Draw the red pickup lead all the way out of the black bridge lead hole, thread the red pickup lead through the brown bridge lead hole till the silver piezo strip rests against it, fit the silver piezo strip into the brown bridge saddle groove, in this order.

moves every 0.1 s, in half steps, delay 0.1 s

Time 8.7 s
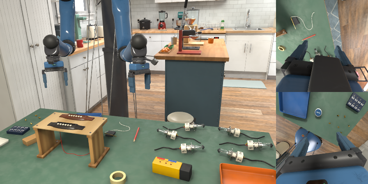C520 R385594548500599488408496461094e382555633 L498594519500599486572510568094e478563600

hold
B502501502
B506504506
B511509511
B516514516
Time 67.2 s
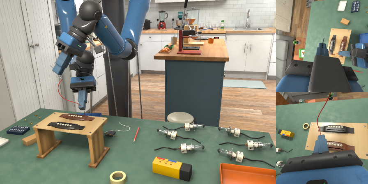C520 R440590458501570428400506504000e408562573 L426549443446582481527539588001e484543517

hold
hold
hold
hold
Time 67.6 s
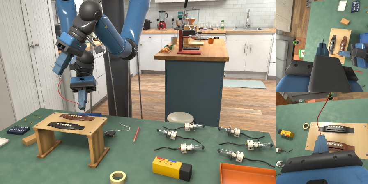C520 R440590458501570428400506504000e408562573 L426549443446582481527539588001e484543517

hold
hold
hold
hold
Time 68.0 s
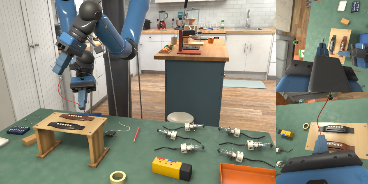C520 R440590458501570428400506504000e408562573 L426549443446582481527539588001e484543517

hold
hold
hold
hold
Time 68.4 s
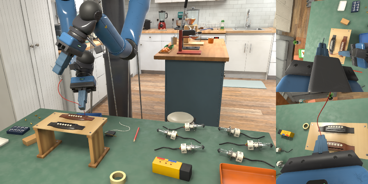C520 R440590458501570428400506504000e408562573 L426549443446582481527539588001e484543517

hold
hold
hold
hold
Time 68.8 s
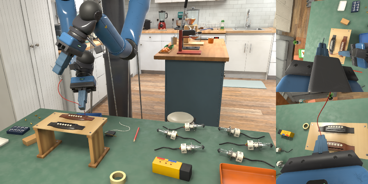C520 R440590458501570428400506504000e408562573 L426549443446582481527539588001e484543517

hold
hold
hold
hold
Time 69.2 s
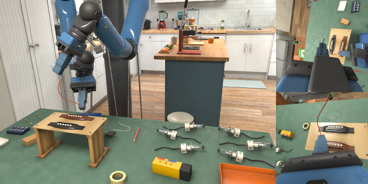C520 R440590458501570428400506504000e408562573 L426549443446582481527539588001e484543517

hold
hold
hold
hold
hold
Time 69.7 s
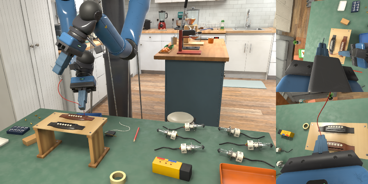C520 R440590458501570428400506504000e408562573 L426549443446582481527539588001e484543517

hold
hold
hold
hold
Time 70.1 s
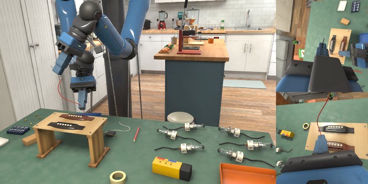C520 R440590458501570428400506504000e408562573 L426549443446582481527539588001e484543517

hold
hold
R496502501496500501500 L498500501
R495502504495500504500 L497502503
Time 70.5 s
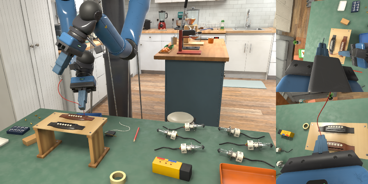C520 R440590458501570428400506504000e408562573 L426549443446582481527539588001e484543517

R498504505496500506500 L498504505
R501504502496500506500 L501504504
R504504501 L504504501
R508504497498500501500 L508504499
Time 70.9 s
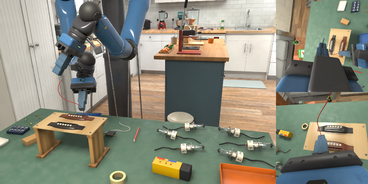C520 R439591459499567426400502503000e408563574 L426550444446582481527539588001e484544518

hold
hold
L500500500
hold
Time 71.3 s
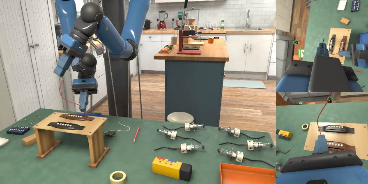C520 R440591458499566425400502503000e408563574 L427550444445582481527539588001e484544518

hold
R501500502 L500502500
R501502502501500502500 L500504500
R501506502 L498508501
R500508500498502501500 L499508503
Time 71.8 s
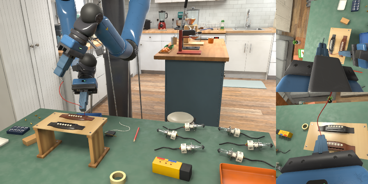C520 R440591459498567425400501503000e408563574 L427551443446582481527539588001e484544518

R499508504488504502500 L498508507
R498508507480504503500 L499508509
R497508510475506502500 L500508511
R499506509473506503500 L498508513
